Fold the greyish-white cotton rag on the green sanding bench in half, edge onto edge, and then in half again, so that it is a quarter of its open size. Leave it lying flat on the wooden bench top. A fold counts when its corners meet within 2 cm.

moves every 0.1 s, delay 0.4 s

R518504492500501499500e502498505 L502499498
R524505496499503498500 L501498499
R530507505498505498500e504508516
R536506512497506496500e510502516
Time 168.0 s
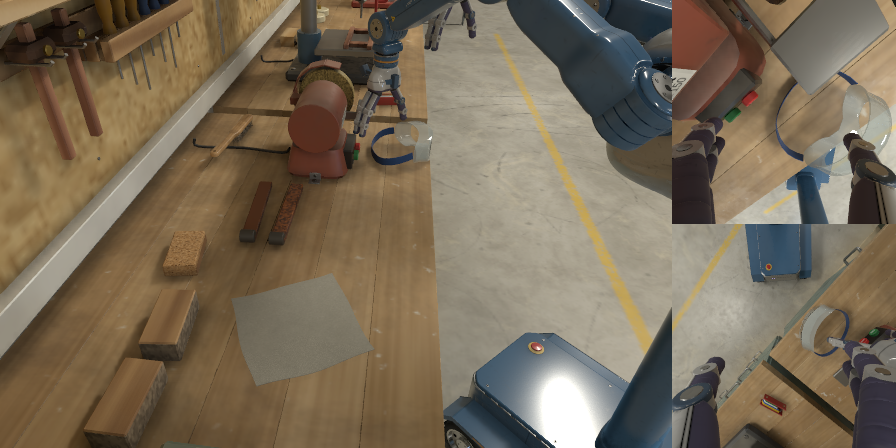C536 R574585564507600496421503439126t500425646i512574647m488574647e641550527 L531631539500600500579500561126t500575645i512426647m488426647e579533479

R545506510494507493500
R543506513495507495500
R539508517497508499500
R536510519498509501500
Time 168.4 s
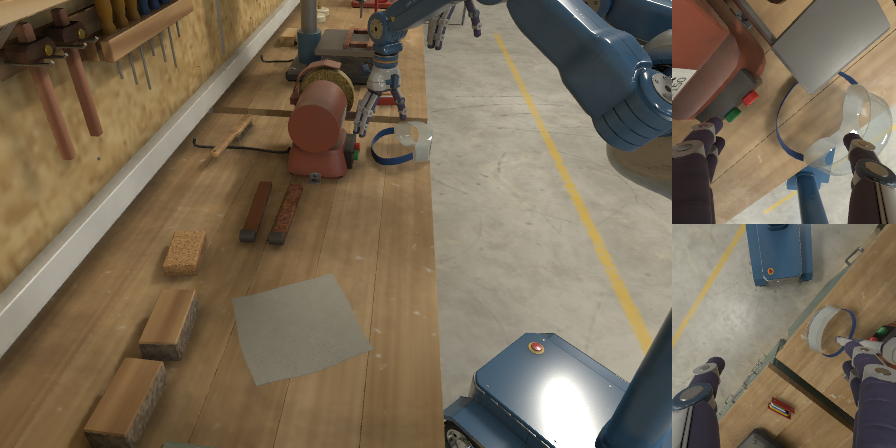C536 R581586570511599492417505445126t500425646i512574647m488574647e642556532 L531631540500600500579500561126t500575645i512426647m488426647e579534479

R532510515498508501500
R516474510504502510500e516457503
R512447500510500512500e517428489
R528488483501502498500e513450489
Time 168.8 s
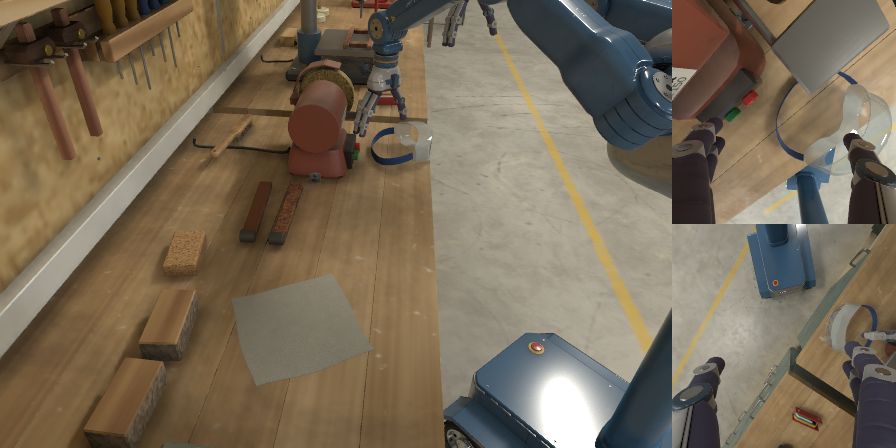C536 R592591579515597483411506454126t500425646i512574647m488574647e647559540 L531631539500600500579500561126t500575645i512426647m488426647e578534479

R538533472491502488500
R528540480490501489500
hold
hold
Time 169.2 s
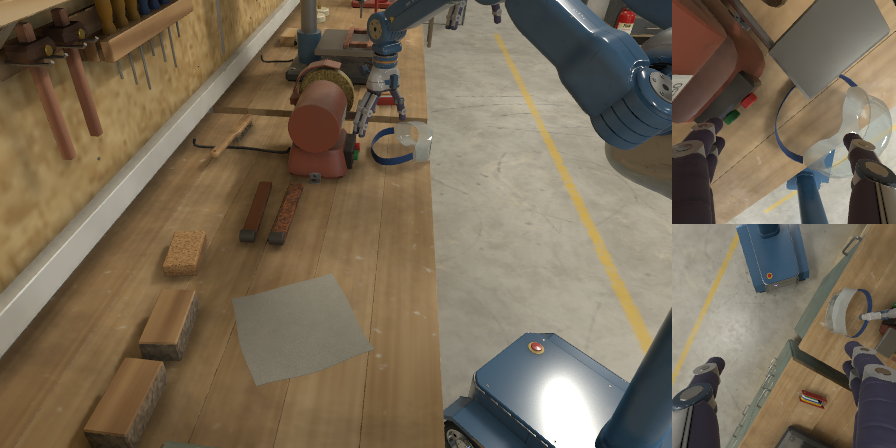C536 R595580583508599487409502458126t500425646i512574647m488574647e654535536 L531631539500600500579500561126t500575645i512426647m488426647e579534479

hold
R512506487499500498500
R512505489 L502495497
R511501491e492524516 L501492499e492517510
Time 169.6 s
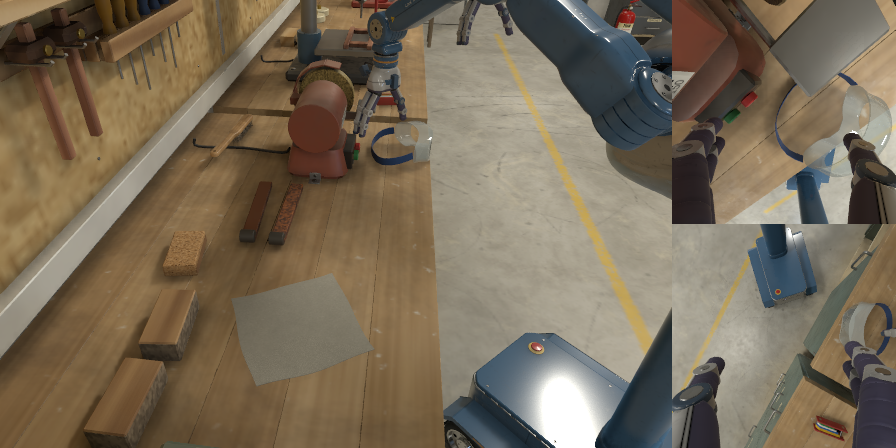C536 R600588581516597479409506458126t500425646i512574647m488574647e655534535 L531632540500600499579500561126t500575645i512426647m488426647e579534479

R511494492e492514516 L501484499e492508510
R511485490e492510516 L502476498e492502510
R513481488498500498500e491515518 L503472496e493502510
R513484488e491515518 L503474497e492504510
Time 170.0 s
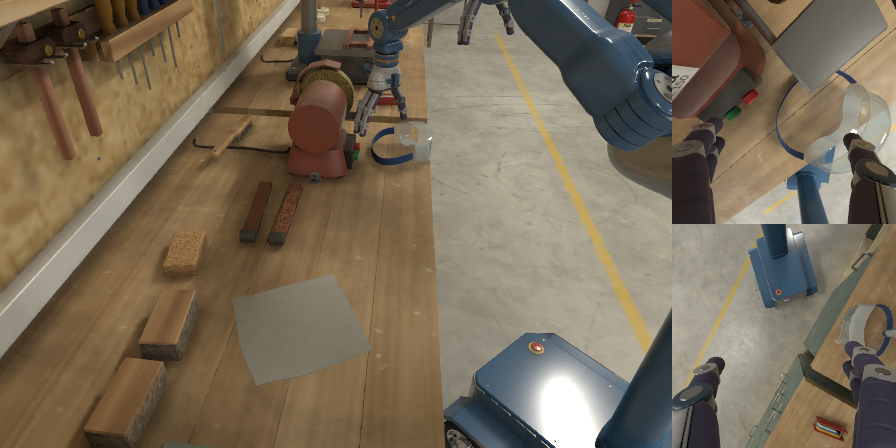C536 R600587580516597480409506458126t500425646i512574647m488574647e655533535 L531630539500600500579500561126t500575645i512426647m488426647e579533479

R513488490e492513517 L502477498e492504511
R512490491e492513516 L501480499e491506511
R512490490e491514517 L501480498e491506511
R513490488498500497500e491515517 L501480497e491507511
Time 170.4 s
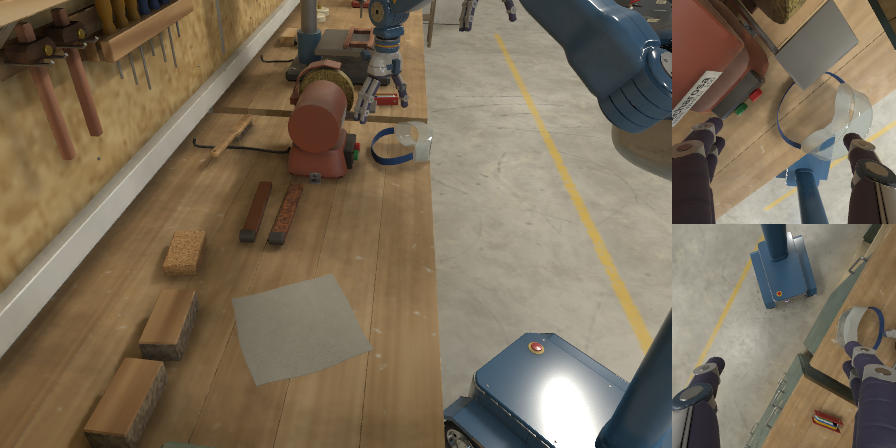C536 R600576580516597480409506458126t500425646i512574647m488574647e655524535 L531619539500600500579500561126t500575645i512426647m488426647e579523478

R514491487e491514517 L502480497e491507511
R514495488e492513516 L502484498e491509512
Re492518517 L502491498e491515512
hold
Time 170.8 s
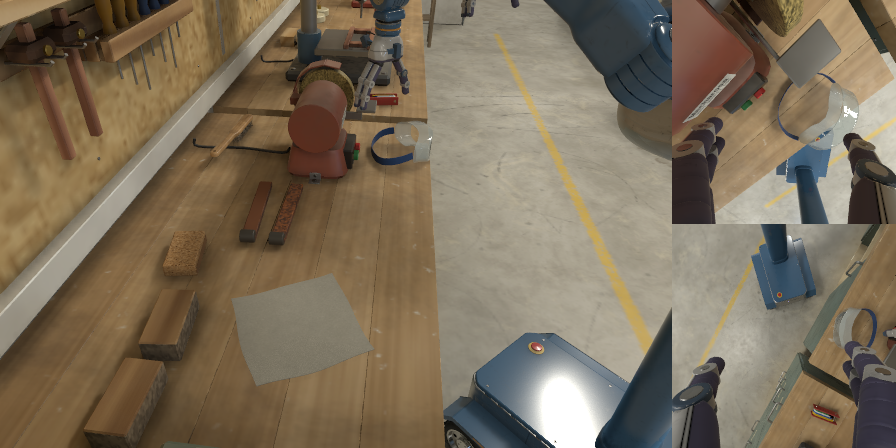C536 R600568581516597480409506458126t500425646i512574647m488574647e655515535 L531611539500600500579500561126t500575645i512426647m488426647e579514478

hold
hold
hold
L502498486501504501500t500496500i500505500m500505500
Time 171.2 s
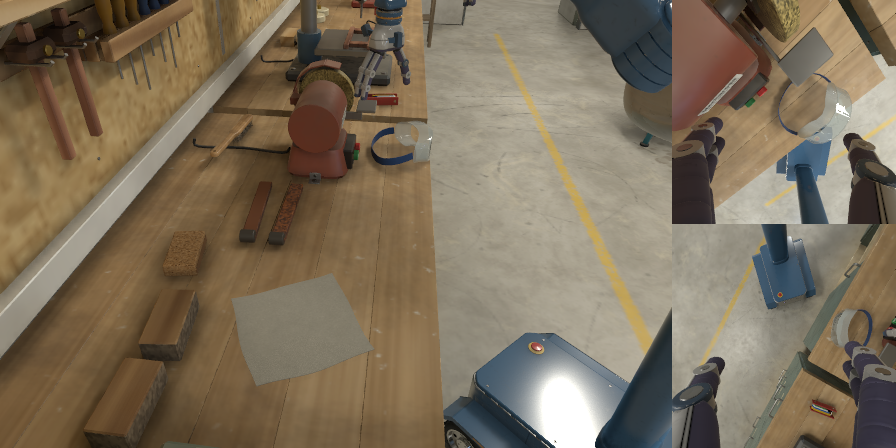C536 R600564581516597480409506458126t500425646i512574647m488574647e655509534 L531607539500600500579500561126t500575645i512426647m488426647e579510478

L502498473501509501500t500488500i500512500m500512500
L500499458500514501500t500488500i500512500m500512500
L497499446498518500500t500490500i500511500m500511500
L493500441498519500500t500493500i500511500m500511500
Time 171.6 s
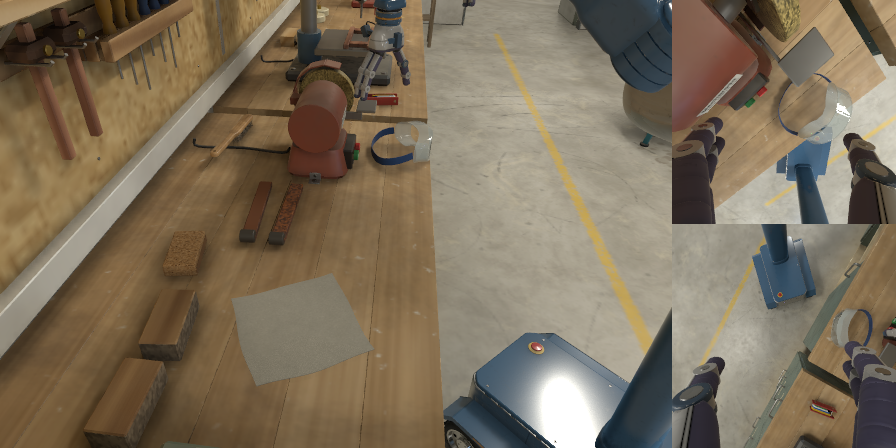C536 R600564581516597480409506458126t500425646i512574647m488574647e655509534 L531607537500600500581500558126t500573646i512429647m488429647e579508477

L489501440499520500500t500494500i500511500m500511500
L485502441499520500500t500495500i500511500m500511500
L483502440499520500500t500494500i500511500m500511500
L481502440499520500500t500493500i500511500m500511500
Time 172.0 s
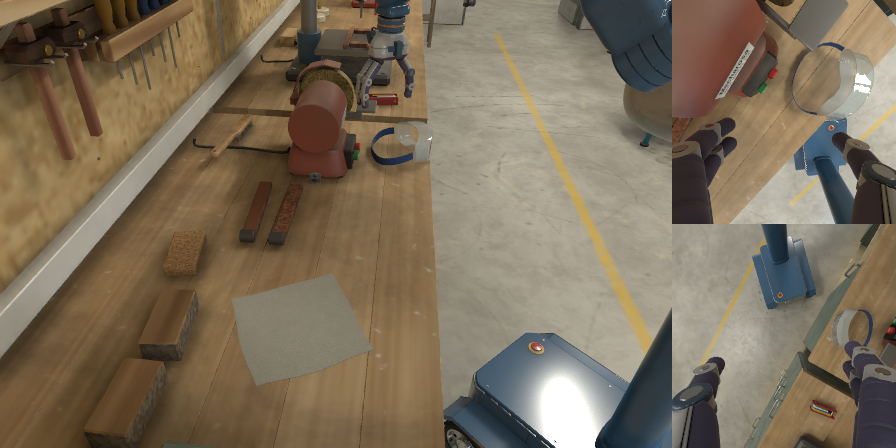C536 R600564581516597480409506458126t500425646i512574647m488574647e655509534 L530608519499600500592501539101t500560646i512442647m488442647e575499464

R513510488 L479503440499519500500t500492500i500511500m500511500
L477503440498519500500t500491500i500512500m500512500
L476504439498520500500t500491500i500505500m500505500
L475505439498520500500t500491500i500505500m500505500
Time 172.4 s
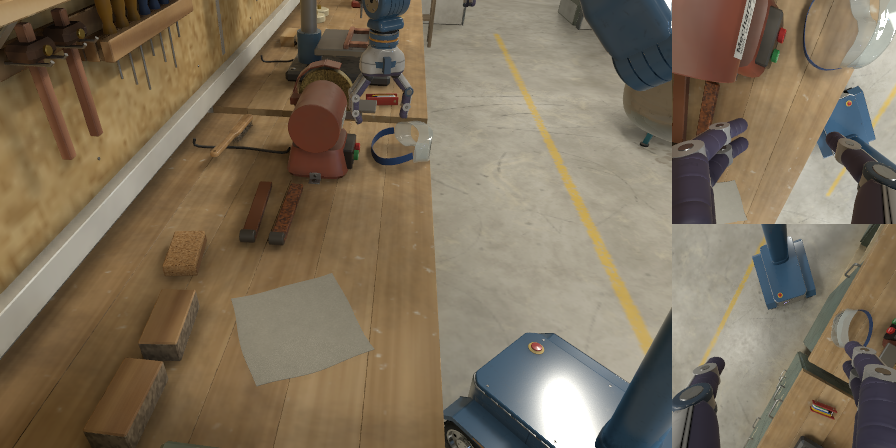C536 R600564581516597480409506458126t500425646i512574647m488574647e655509534 L524609496500600501599500510080t500553646i512456647m488456647e563497441

L475505440498519500500t500491500i500503500m500503500
L475505440498519500500t500500499i500502500m500502500
L475506439497519499500t500497499i500505499m500505499
L475507440496519498500t500495500i500501500m500501500
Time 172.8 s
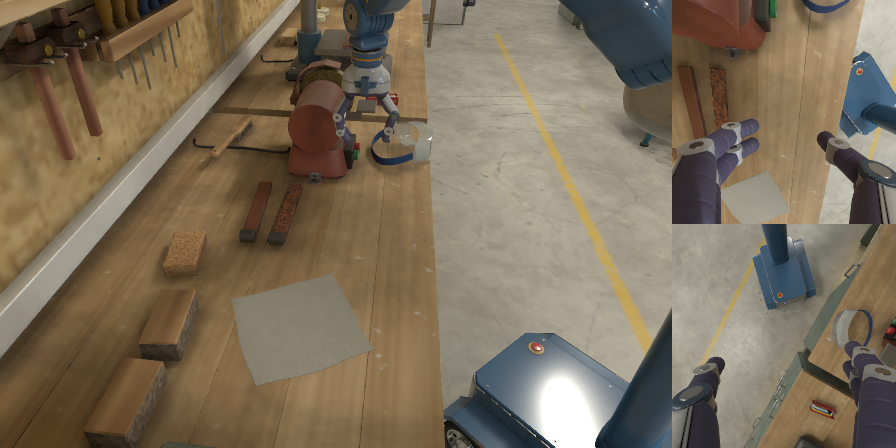C536 R600564581516597480409506458126t500425646i512574647m488574647e655509534 L514611474501600501598499481060t500543646i512465647m488465647e554507413

L475507441496519497500t500495500
L475508440497520497500t500495500
L476508441498519497500i500502499m500502499
L476509441499519497500i500500499m500500499
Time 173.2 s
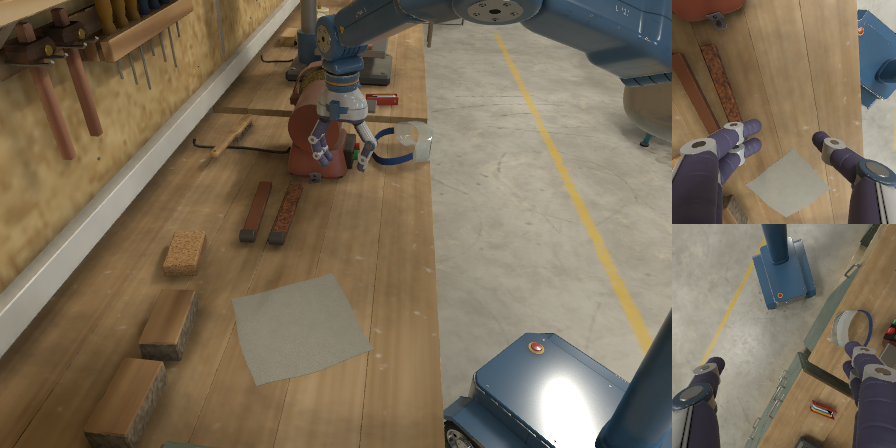C536 R600564580516597480409506458126t500425646i512574647m488574647e655509534 L502615454502600500589498455052t500538645i512469647m488469647e551525392

L477509442500520498500
L478510444501520501500i500499500m500499500
L479511447502519503500
L482511451502517504500
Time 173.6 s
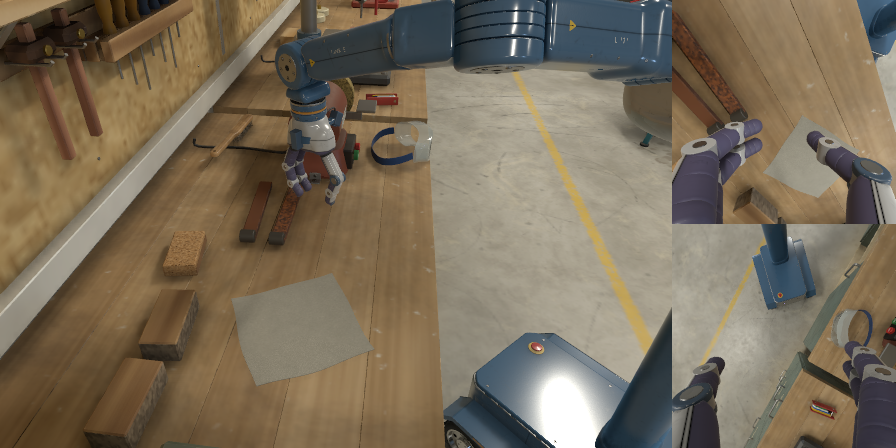C536 R600564581516597480409506458126t500425646i512574647m488574647e655509534 L490621434507600498572493431047t500533645i512469646m488469646e551536386

L485510457502515505500
L490509466501513505500
L494506474500510504500
L499503481500507501500
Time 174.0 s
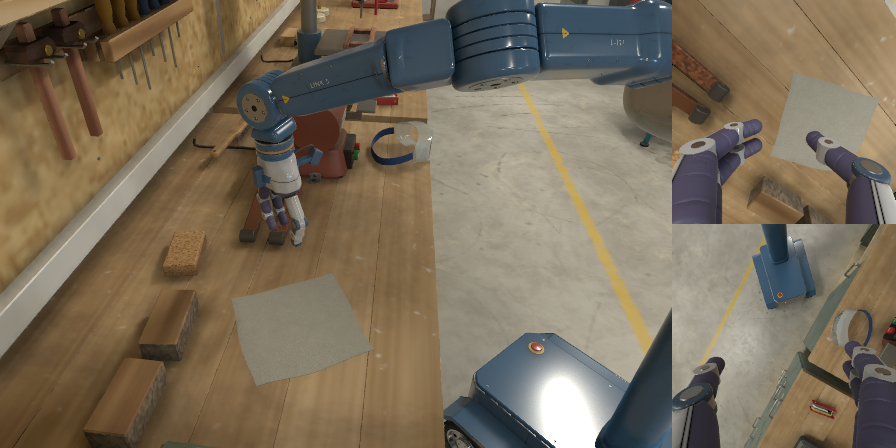C536 R600564581516597480409506458126t500425646i512574647m488574647e655509534 L478628415505600500550497414047t500533645i512468646m488468646e550539387

L502500487500504500500
hold
hold
hold
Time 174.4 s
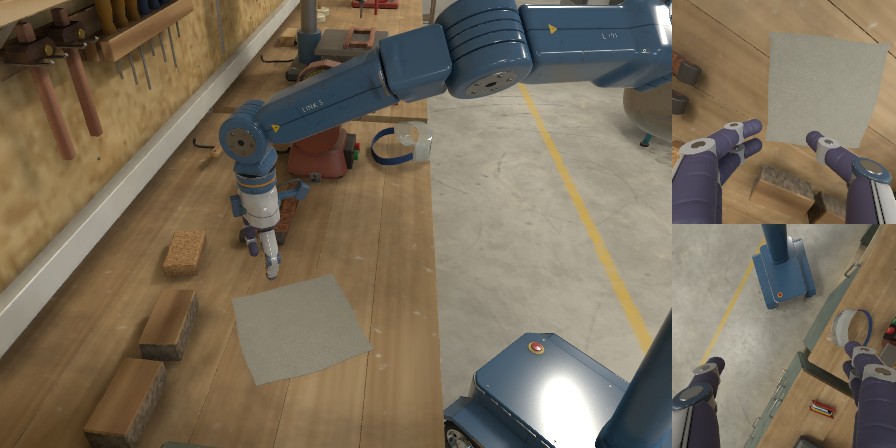C536 R600564581516597480409506458126t500425646i512574647m488574647e655509534 L472633405501600501537501407047t500533645i512468646m488468646e548541392

L508495496
hold
hold
hold
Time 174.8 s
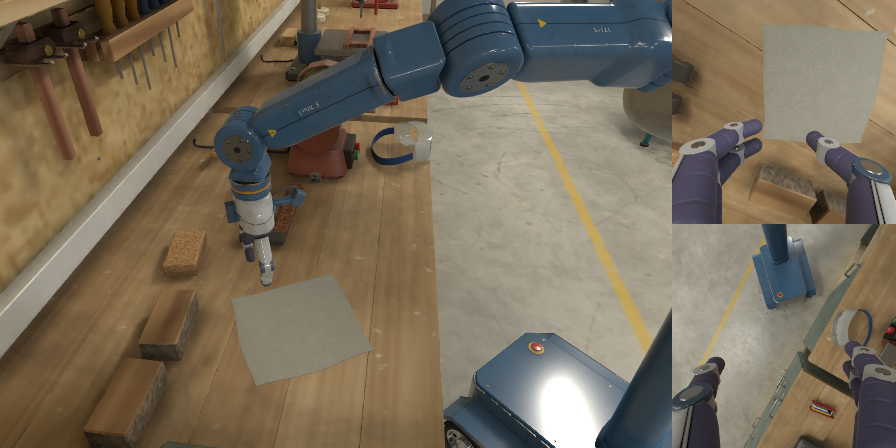C536 R600564581516597480409506458126t500425646i512574647m488574647e655509534 L471634404501600501535501406047t500533645i512468646m488468646e547541394

hold
L509494496500500500500
L510493496
L510493496
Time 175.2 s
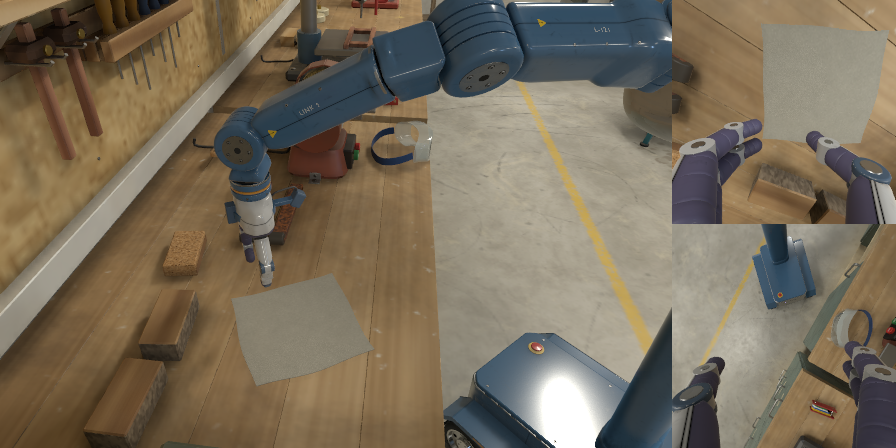C536 R600564581516597480409506458126t500425646i512574647m488574647e655509534 L471634404501600501535501406047t500533645i512468646m488468646e547541394

hold
hold
hold
L509501495
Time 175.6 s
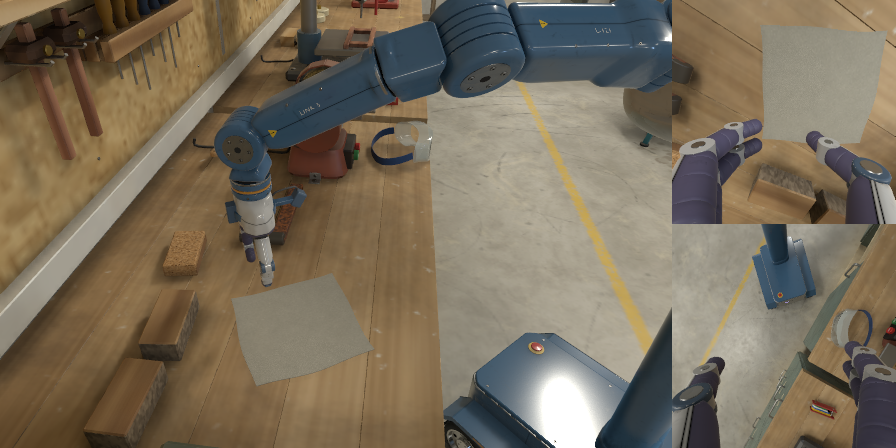C536 R600564581516597480409506458126t500425646i512574647m488574647e655509534 L471633404501600501535501406047t500533645i512468646m488468646e547541393

L509508492
L509515490499499500500
L508519491
L508522493
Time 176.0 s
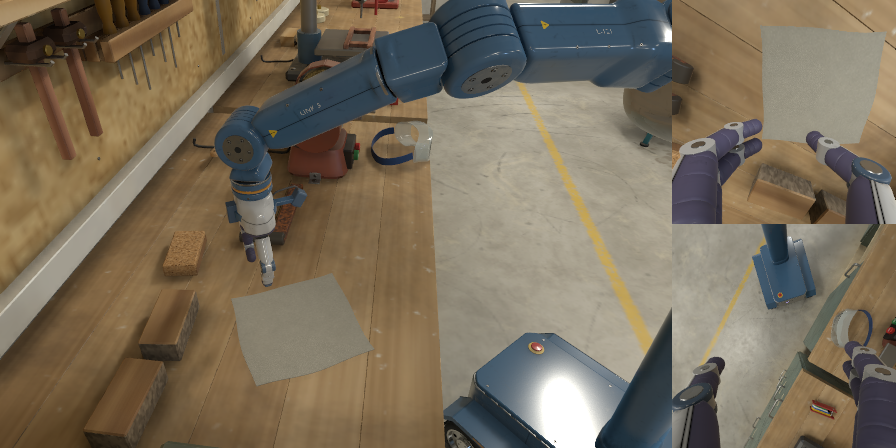C536 R600564581516597480409506458126t500425646i512574647m488574647e655509534 L472635403501600501535501406047t500533645i512468646m488468646e547541393

L507522494
L507520496500499501500
L506516497
L506511498
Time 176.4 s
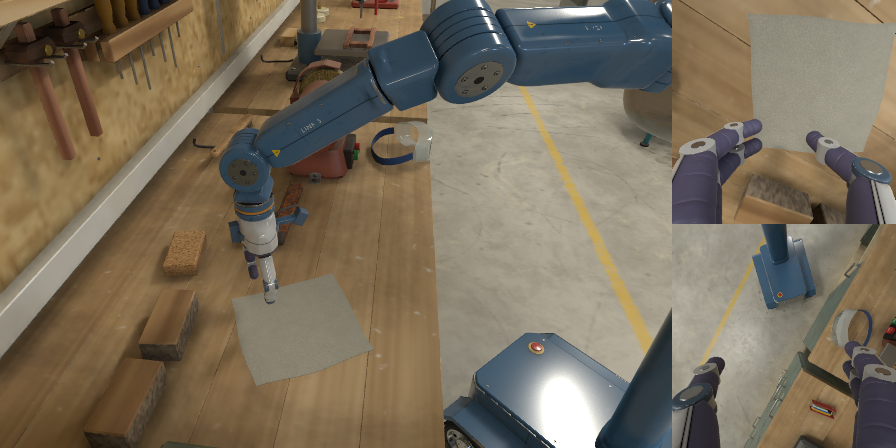C536 R600564581516597480409506458126t500425646i512574647m488574647e655509534 L473645401502600500536500407047t500533645i512468646m488468646e545545398

L506507498
L505503499
L505500498
hold
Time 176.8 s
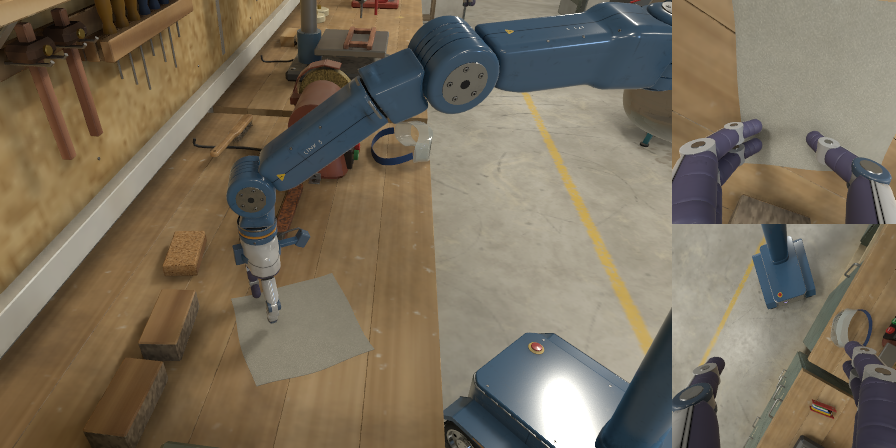C536 R600564581516597480409506458126t500425646i512574647m488574647e655509534 L473653400501600500537500407047t500533645i512468646m488468646e543551404

Lm500499501
Li500500501
hold
L506498499500500500500i500499501
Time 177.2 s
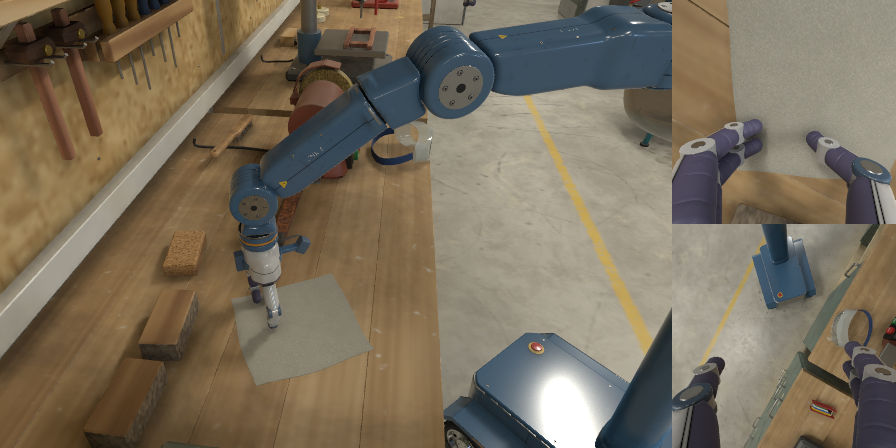C536 R600564581516597480409506458126t500425646i512574647m488574647e655509534 L473655400501600501536500407047t500533645i512469646m488469646e543553406

L510500502499501500500
L517501506498503500500
L526501514499506499500m500498501
L533501521499509498500i500497501
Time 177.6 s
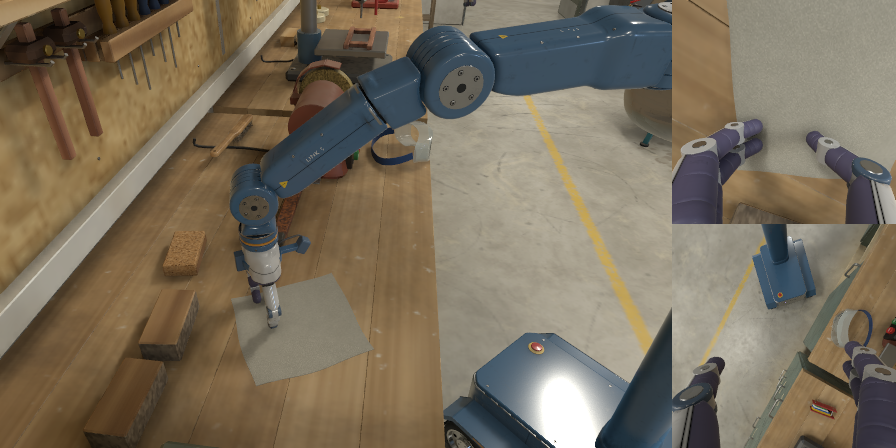C536 R600564581516597480409506458126t500425646i512574647m488574647e655509534 L473655400500600501536501407047t500533645i512469646m488469646e543553406

L535500525499511499500m500497501
L536500527499511499500t500499501m500496502
L535500527499511498500i500495502m500495502
L533500528499511498500m500494502
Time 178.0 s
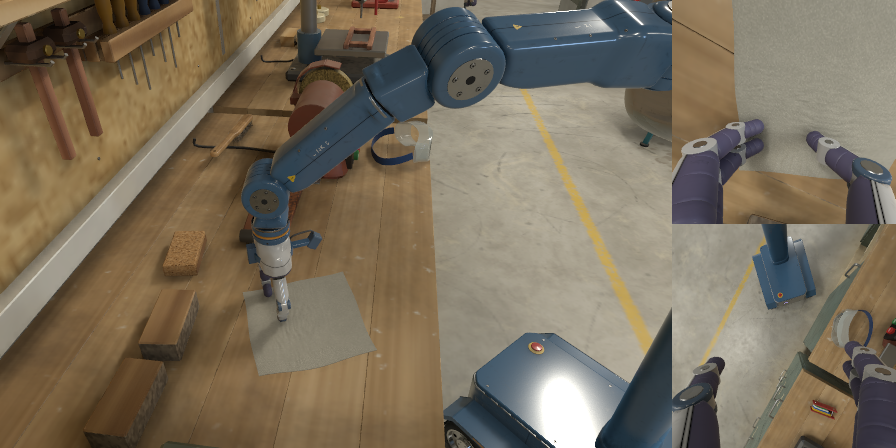C536 R601564581516597480409506458126t500425646i512574647m488574647e655509534 L479655407500600500528500404046t500533645i512470646m488471646e544546399

L531500529499511499500t500498500i500495502m500493502
L529500530499511499500i500494502
L526501529499512499500t500497500m500492502
L523501529499512499500i500493502
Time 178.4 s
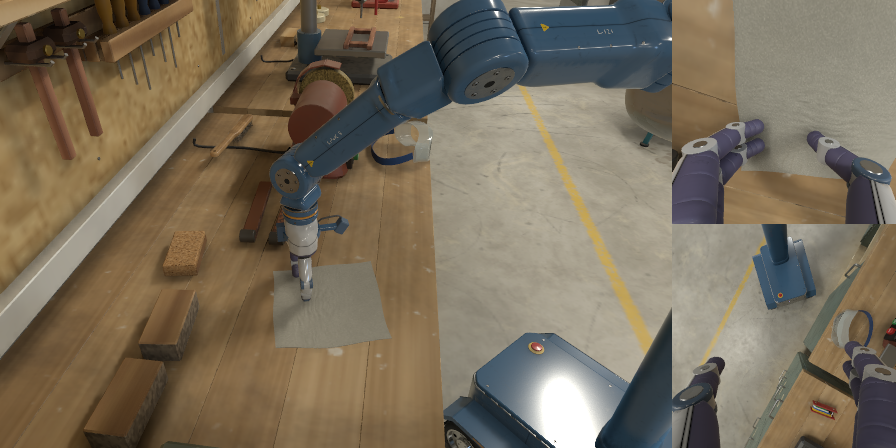C536 R601564580516597480409506458126t500425646i512574647m488574647e655509534 L490655421501600500513500401046t500534646i512470646m488471646e547542393

L520502531499512500500m500491502
L517502533499511500500
L514502535499508500500t500498499i500493501
L511503536t500499499i500492501
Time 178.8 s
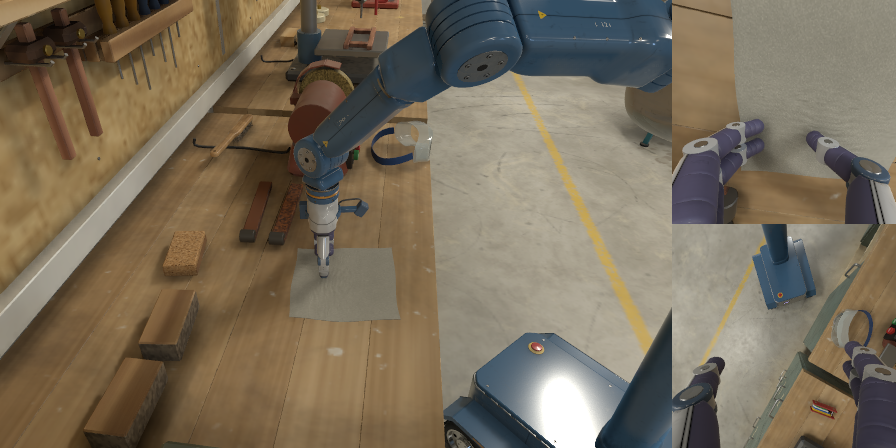C536 R601564580516597480409506458126t500425646i512574647m488574647e655509534 L498655436501600500498500400045t500533646i512470647m488470646e545538399

L508503537m500492501
L506503536t500501500
L504503532498499500500m500491501
L502503527m500491502
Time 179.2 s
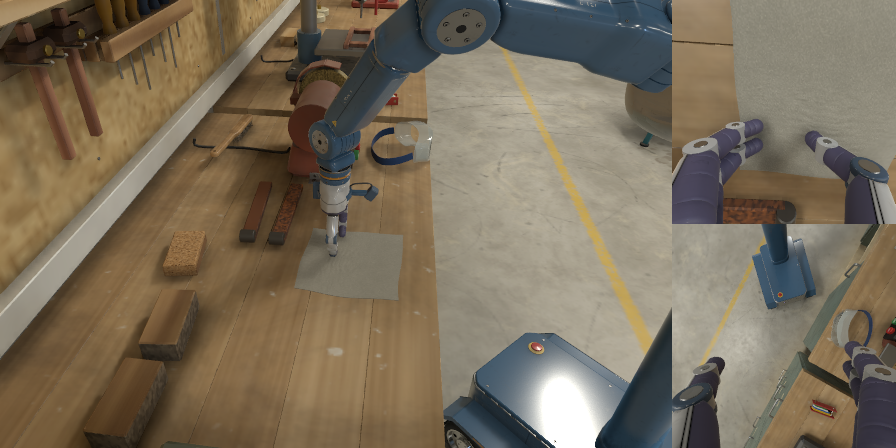C536 R601564580516597481409506458126t500425646i512574647m488574647e655509534 L502655452500600500487500401045t500531645i512469646m488469646e543532417

L501503519t500501500
L500502512
L500497504
L501490498m500493502
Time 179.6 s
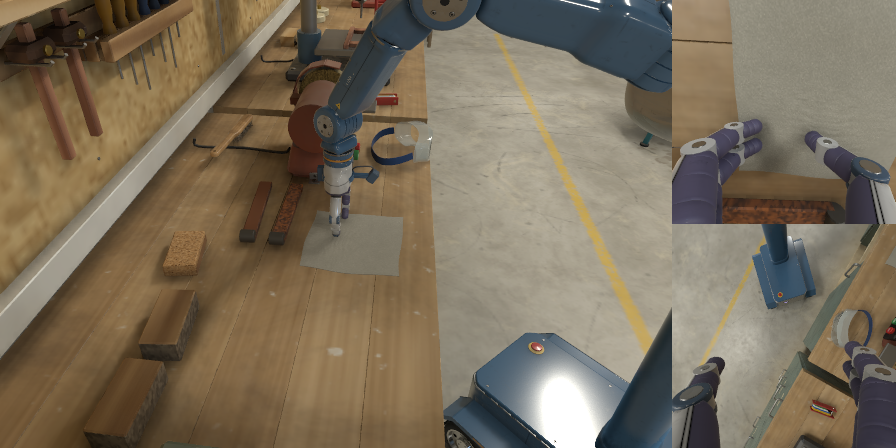C536 R601564580516597481409506458126t500425646i512574647m488574647e655509534 L503655467501600500488500401046t500532645i512469646m488468646e544531434

L503481497499500501500
L508475498500500501500i500503499m500503499
L517474502i500505499m500507498
L524478505i500505499
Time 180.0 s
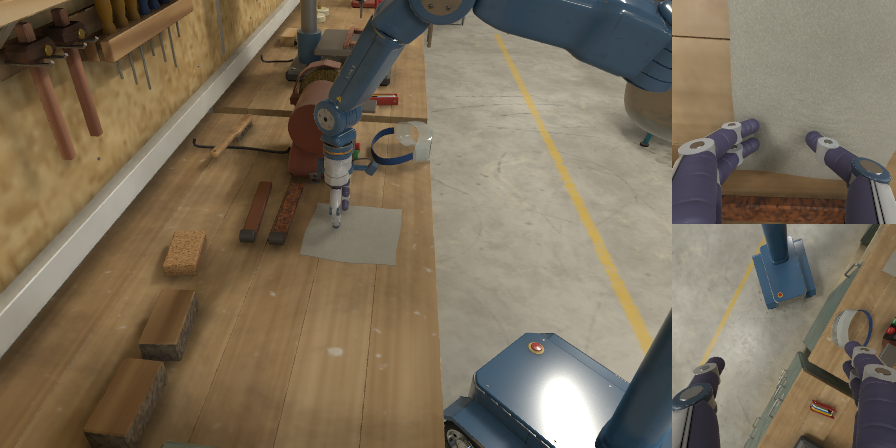C536 R600564581516597480409506458126t500425646i512574647m488574647e655509534 L503654472501600499487500401053t500532645i512463648m488462648e545530438

R513511489 L525485507
L522493506i500502500m500502500
L516497503
L510498499
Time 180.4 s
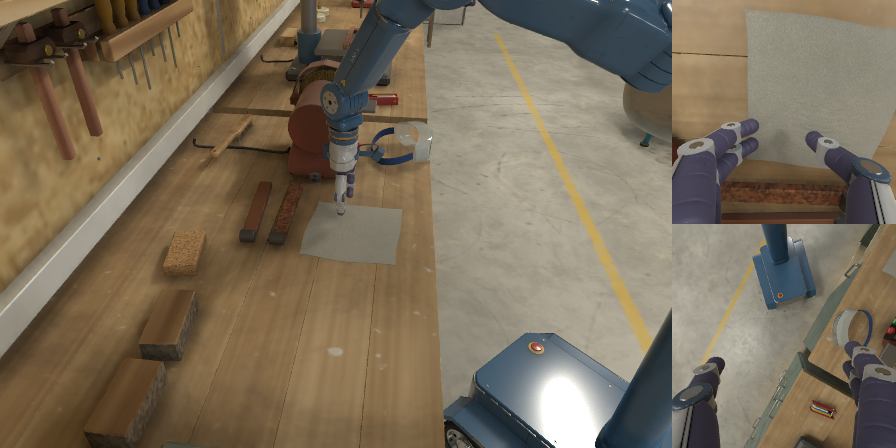C536 R600564580516597480409506458126t500425646i512574647m488574647e655509534 L509645475500600500487500401049t500532645i512466647m488466647e547522434

L506497496500500499500
hold
L502498494
hold
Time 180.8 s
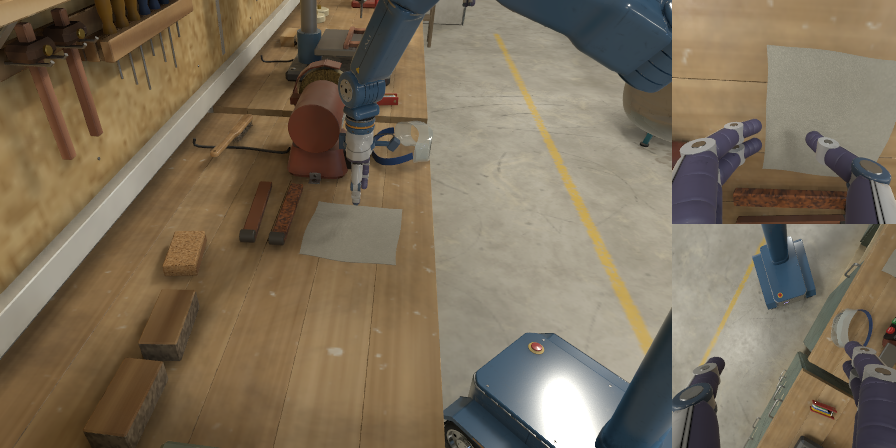C536 R600564581516597480409506458126t500425646i512574647m488574647e655509534 L515644478500600500487500401047t500532645i512468647m488468647e548519437

hold
hold
hold
L501498495
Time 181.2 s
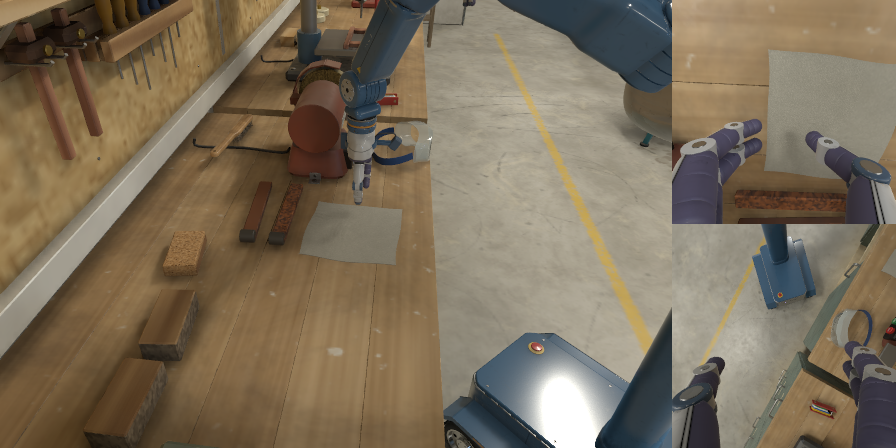C536 R600564581516597480409506458126t500425646i512574647m488574647e655509534 L515643478501600500487500401047t500532645i512468647m488468647e548519437

hold
hold
hold
L502506497499500501500
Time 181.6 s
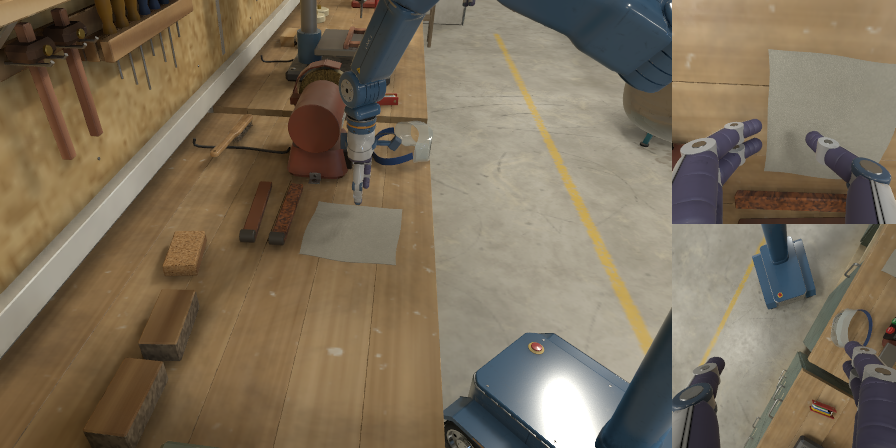C536 R600564581516597480409506458126t500425646i512574647m488574647e655509534 L515643479501600500487500401047t500532645i512468647m488468647e548519437

L502515499498501501500
L502520499498502501500
L502520499499502501500
L502516497
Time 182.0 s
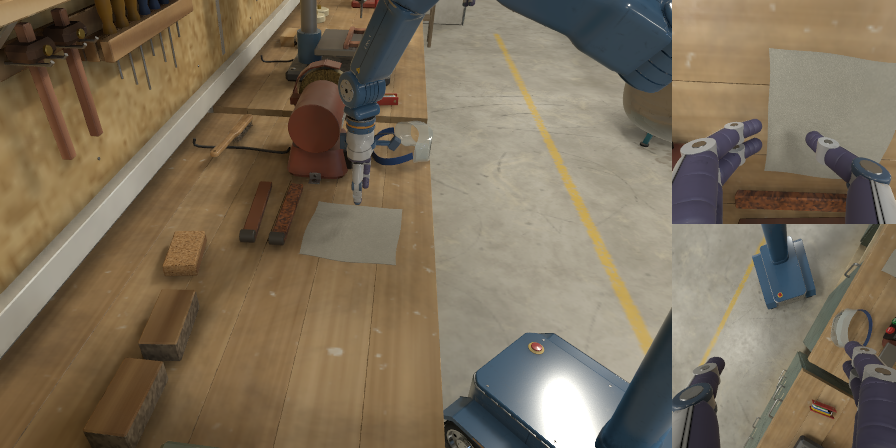C536 R600564580516597480409506458126t500425646i512574647m488574647e655509534 L515646479501600500486500401047t500532645i512468647m488468647e548520438

L502510496
L501505495500500500500
L501503495
hold
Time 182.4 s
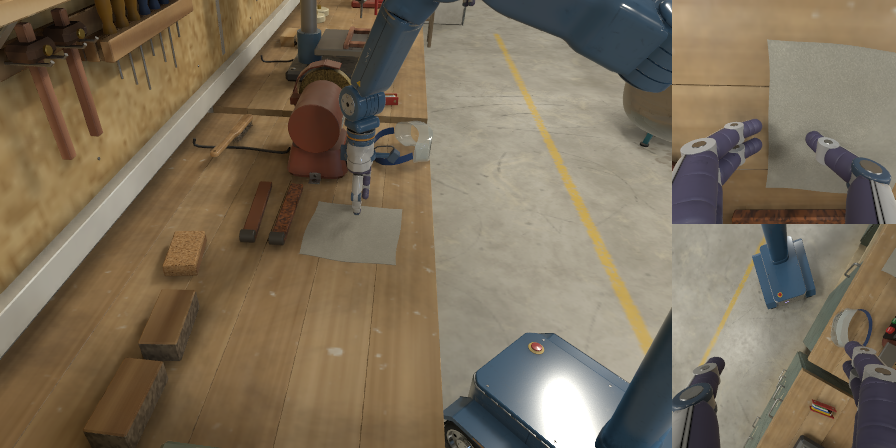C536 R600564581516597480409506458126t500425646i512574647m488574647e655509534 L515654480500600498484498401047t500532645i512468647m488468647e548525446

hold
Lt500496500i500505500m500504500
hold
Lm500504500
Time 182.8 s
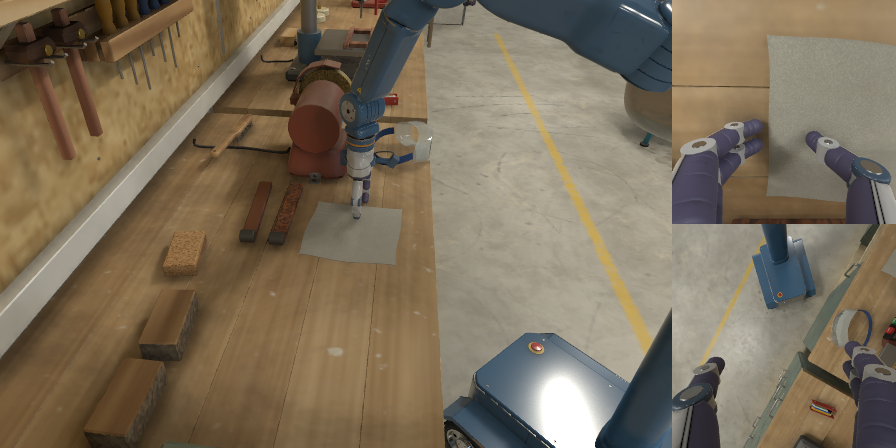C536 R600564581516597481409506458126t500425646i512574647m488574647e655509534 L515655481500600499484499401047t500533645i512469646m488469646e548527447

Lt500496500i500505500m500504500
Lt500496500m500504500
Lt500496500i500505500m500504500
Lt500496500i500504500m500504500
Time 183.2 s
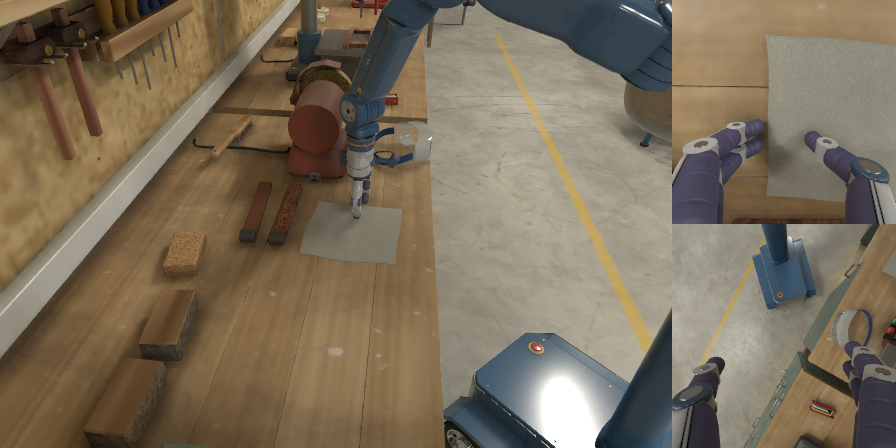C536 R600564581516597480409506458126t500425646i512574647m488574647e655509534 L515655481500600499484499401042t500531645i512471646m488471646e548527447

Lt500496500i500504500m500504500
Lt500496500i500504500m500504500
Lt500501500i500504500m500499500
Li500504500
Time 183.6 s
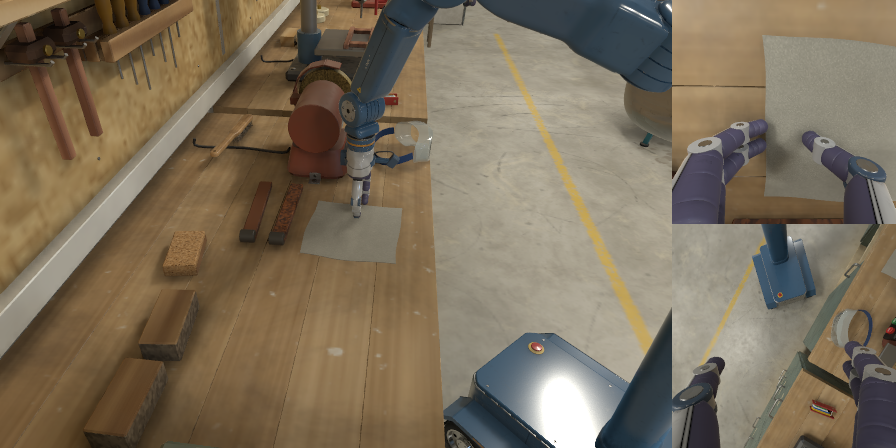C536 R600564581516597480409506458126t500425646i512574647m488574647e655509534 L515655481500600499484499401035t500527645i512476646m488474646e548527447

Li500504500
Lt500498500i500501500m500501500
Lt500492499i500505499m500506500
Lt500487497i500508498m500510498
